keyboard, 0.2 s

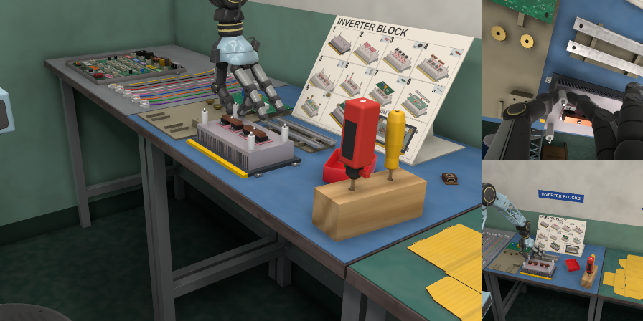R -14 388 1237, 6 100 -5, 74 -8 -66, 11, tips 0 -18 176, 30 116 165, 0 16 178, -30 111 167. Base. Camera 457, 0 40 92, 100 0 0

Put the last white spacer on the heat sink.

> x11 thumb 0 -3 1 middle 0 5 2
